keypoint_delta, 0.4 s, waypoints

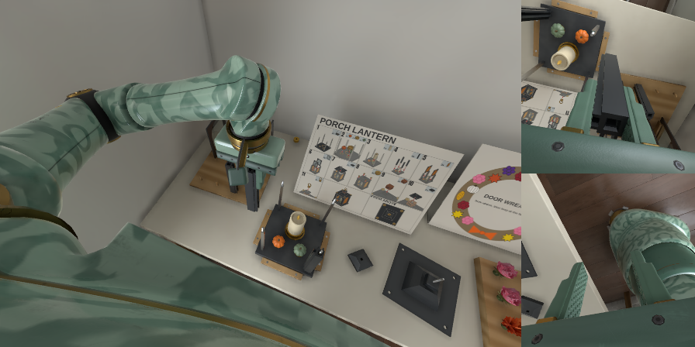R 325 596 -108, 1 100 0, -51 1 -86, 48. L -18 394 257, 0 100 -1, -93 0 37, 26. Base. Head 24 55. Camera 756, 0 82 57, 100 0 0

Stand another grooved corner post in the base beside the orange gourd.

R500500500 L527507461513501494488501503 E500499
